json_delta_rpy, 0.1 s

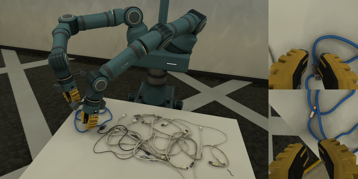R 579 -328 73, 2 21 -98, 45 87 20, 18. L 676 -212 43, 21 -19 -96, -65 -76 1, 17. Camera 1243 102 611, -83 -18 -53, -23 97 3

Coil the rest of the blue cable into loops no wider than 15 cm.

{"right": {"grip": 0.18}, "left": {"position": {"x": 2.0, "y": -1.0, "z": -7.4}, "grip": 0.18}}
